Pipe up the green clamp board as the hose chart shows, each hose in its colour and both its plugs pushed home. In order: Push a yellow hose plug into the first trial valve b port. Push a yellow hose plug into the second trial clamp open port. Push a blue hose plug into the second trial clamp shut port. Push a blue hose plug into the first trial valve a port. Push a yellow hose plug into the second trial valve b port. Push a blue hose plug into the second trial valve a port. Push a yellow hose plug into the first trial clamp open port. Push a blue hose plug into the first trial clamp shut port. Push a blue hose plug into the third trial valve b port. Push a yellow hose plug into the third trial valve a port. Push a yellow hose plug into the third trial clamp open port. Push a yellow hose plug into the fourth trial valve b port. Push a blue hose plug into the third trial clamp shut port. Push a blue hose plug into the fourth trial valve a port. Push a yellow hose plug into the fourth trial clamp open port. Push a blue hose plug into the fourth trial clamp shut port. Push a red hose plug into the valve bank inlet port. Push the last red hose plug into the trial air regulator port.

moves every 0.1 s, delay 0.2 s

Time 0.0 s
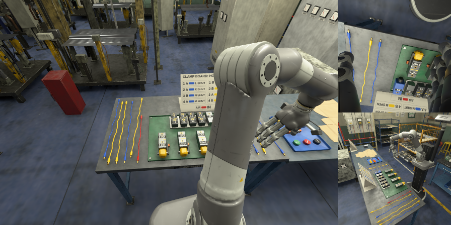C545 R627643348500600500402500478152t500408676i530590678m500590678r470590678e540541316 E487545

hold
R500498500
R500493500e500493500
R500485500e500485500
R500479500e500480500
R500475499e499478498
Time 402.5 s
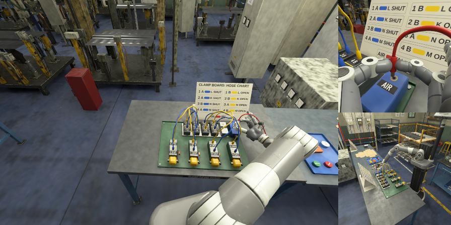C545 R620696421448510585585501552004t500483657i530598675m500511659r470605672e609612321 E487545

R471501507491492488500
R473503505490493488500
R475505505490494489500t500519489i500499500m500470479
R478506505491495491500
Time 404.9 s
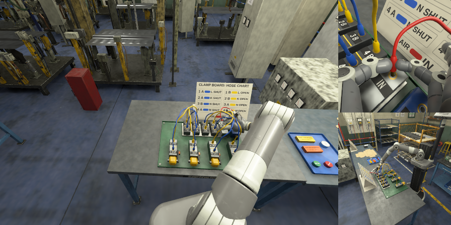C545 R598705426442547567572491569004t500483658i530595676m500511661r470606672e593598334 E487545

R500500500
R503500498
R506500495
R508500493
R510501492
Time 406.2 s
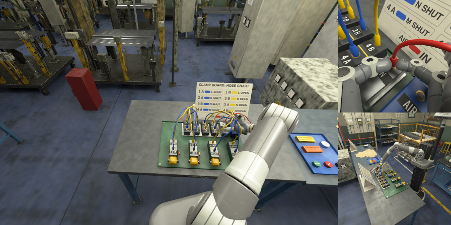C545 R602706423442546567572491569005t500483659i530595676m500511661r470606672e595599333 E487545

hold
hold
hold
R499502502t500511494m500483490r500502499
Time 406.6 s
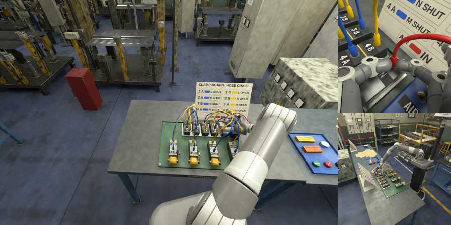C545 R602706424442547567572491569005t500483659i530595676m500511661r470606672e595600333 E487545

R499501501t500504498m500494497r500501500
R499499502t500499500m500501500
R499497503t500498500m500502500
R498492504t500496500m500504500
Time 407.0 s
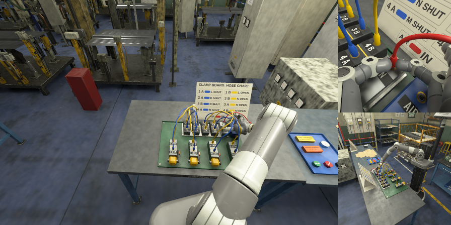C545 R602706423442547567572491569005t500483659i530595676m500511662r470607671e595599333 E487545

R498488505t500495500m500504500
R499491503t500490500i500514492m500512499r500509494
Rt500493499i500517491m500509499r500507495
Rt500498499i500517490m500506499r500513490
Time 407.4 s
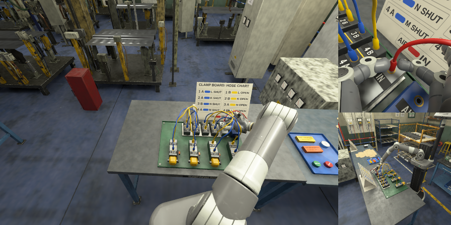C545 R601703425442547567572491569014t500478659i530595676m500516662r470605672e594597333 E487545

R500500500i500517488m500501499r500508494
Ri500518485r500508494
Ri500517485
Ri500513488r500505496
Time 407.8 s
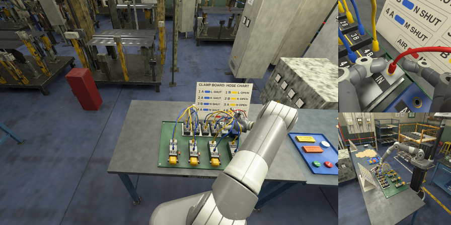C545 R601703425442547567572491569026t500474658i530614665m500523660r470613666e594597333 E487545

Rr500505495
Rr500505495
Ri500500501r500505496
Rt500503500i500497504m500498500r500506495
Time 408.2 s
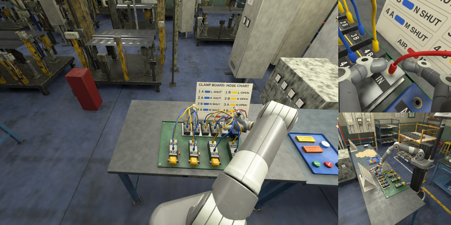C545 R601703425442547567572491569025t500475658i530632649m500523660r470619662e594597333 E487545

R501499501t500505500i500493507m500495500
R501499502i500495505
R501500502t500504500i500497503m500495500
Rt500503500m500495500r500501499
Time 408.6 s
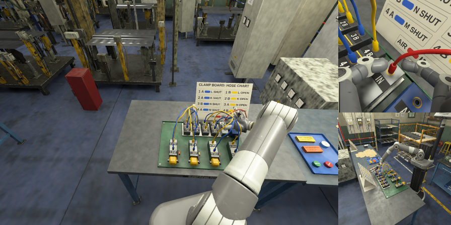C545 R601703425442547567572491569019t500478658i530627655m500520660r470624658e594597333 E487545

Rt500503500m500495500
Rt500498499m500495500
Rm500495500
Rm500495500
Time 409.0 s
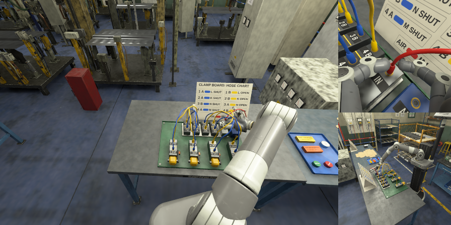C545 R601703426442547567572491569010t500480659i530625657m500514660r470624658e594597333 E487545

R499502499t500499500m500495500
R497504498m500495500
R497505499t500503500m500498499r500501499
R498505500t500510496i500497502m500488492r500499501
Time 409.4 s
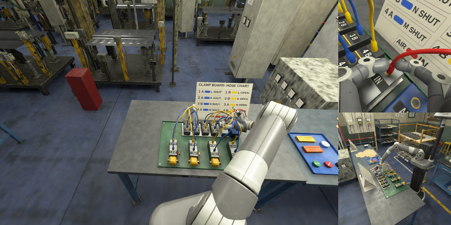C545 R601703425442547567572491569008t500478658i530624657m500509660r470623658e594597333 E487545

R499506500t500517491i500494505m500477483r500496504
R499509500t500521488i500493506m500471477r500492506
R499509500i500492506m500471478r500491507
R500508500t500519490i500492506m500471479r500492506
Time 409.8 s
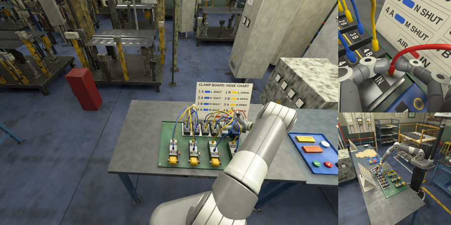C545 R601705426442546567572491569005t500481657i530620660m500509659r470620661e594599334 E487545

R500506500i500492506r500492505
Ri500492505r500492505
Ri500492505r500492505
Ri500492505r500492505
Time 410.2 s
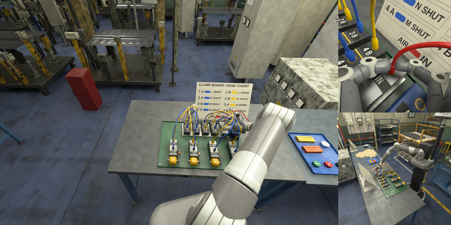C545 R601706426442546567572491569004t500482657i530612667m500509659r470611668e594599334 E487545

Ri500492504r500493504
R500503500t500514492i500499501m500477484r500500499
R501501500t500503498i500512492m500495495r500513492
R505499497t500494502i500522485m500512500r500520486
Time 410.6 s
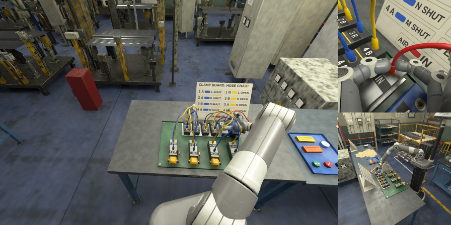C545 R601706426442547567572491569004t500482657i530601674m500509659r470600674e594599334 E487545

R510496493t500492502i500519486m500515501r500520485
R519492487500501502500t500491502i500512490m500516501
R525488483500502505500t500495500i500506494m500508501
R530488480500504507500t500498499i500504496m500502500
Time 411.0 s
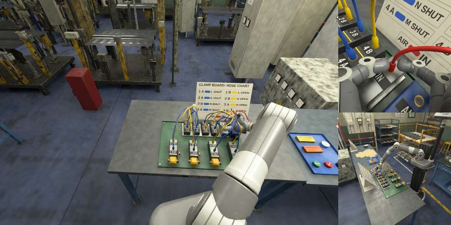C545 R603705423442547567572492569021t500476658i530621660m500520660r470620660e596598332 E487545

R532490478500506509500t500500499i500504497
R533494477501506510500
R532497475501506510500e518514484
R528503473501505508500
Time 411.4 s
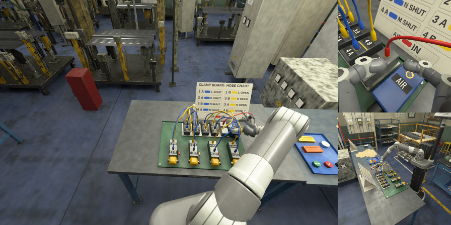C545 R616700414442540571578500563028t500473657i530626656m500525660r470624657e604600324 E487545

R525509471501502504500
R522514470500499499500i500499500
R520517470499497495500i500499501
R520515471499498492500
